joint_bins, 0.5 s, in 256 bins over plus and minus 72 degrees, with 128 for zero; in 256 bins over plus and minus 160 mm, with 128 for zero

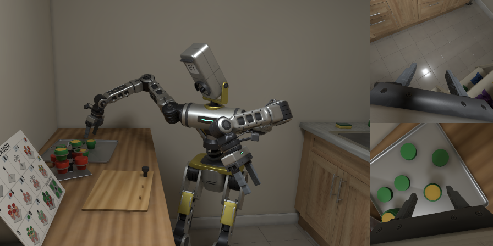R joints 52 134 -79 101 -85 57 57, 120 -692 90, 3 -34 -94, -99 -10 0, 74. L joints 116 25 -119 68 -94 99 114, 572 298 179, 11 58 -81, 98 -19 0, 72. Torso joints 364. Base. Camera 1516 439 607, -90 -36 -24, -38 92 4

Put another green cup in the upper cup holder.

129 124 118 129 122 119 134 171 128 128 128 128 128 128 128 166 128 128 128 128
